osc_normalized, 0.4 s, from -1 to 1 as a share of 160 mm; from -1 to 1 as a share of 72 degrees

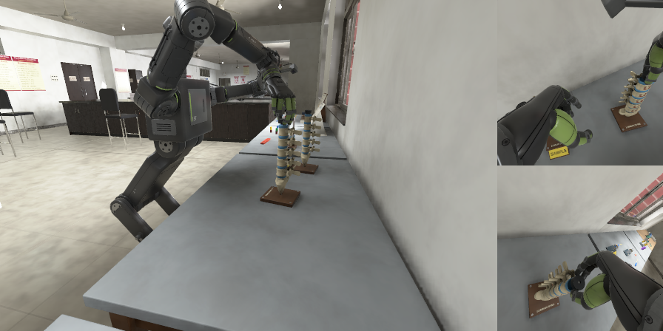R 480 -138 289, 0 0 -100, 60 -80 0, 27, tips 15 25 124, 24 69 125, 6 67 125, -10 43 56, -22 42 51. L 456 74 290, -3 -41 -91, -100 8 0, 32, tips 15 -14 124, 15 -79 125, 7 -44 74, -10 -40 66, -22 -40 59. Base. Camera 565 -940 391, -24 92 -31, 97 25 -1

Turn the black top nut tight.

[0.000, 0.000, 0.008, 0.002, 0.001, 0.649, 0.44, 0.000, 0.000, 0.000, 0.000, -0.010, 0.000, 0.000, 0.000, 0.000, 0.000, 0.000, 0.000, 0.000, 0.000, 0.000, -0.003, -0.005, 0.002, 0.000, 0.000, 0.000, 0.32, 0.000, 0.000, 0.000, 0.000, 0.000, 0.000, 0.000, 0.000, 0.000, 0.000, 0.000, 0.000, 0.000, 0.000, 0.000, 0.000, 0.000, 0.000]
